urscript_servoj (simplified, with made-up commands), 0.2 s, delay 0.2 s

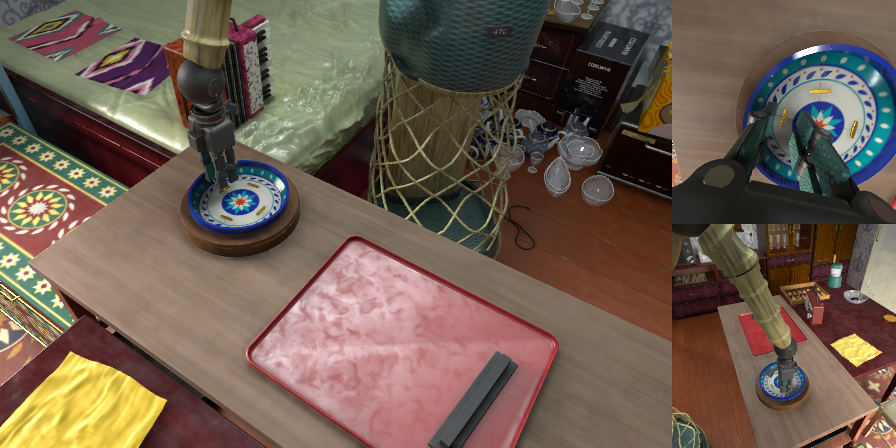R joints 153 32 -43 118 -6 -22 5, 430 -666 82, -1 1 -100, 77 64 0, 28. Torso joints 610. Camera 1304 -523 829, -68 9 -73, 12 99 1
servoj([2.6733, 0.5564, -0.7426, 2.0632, -0.1120, -0.3811, 0.0897])
rq_move(191)
set_torso([0.610])

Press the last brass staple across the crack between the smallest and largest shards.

servoj([2.8004, 0.4468, -0.7968, 2.1413, -0.1026, -0.4606, 0.0838])
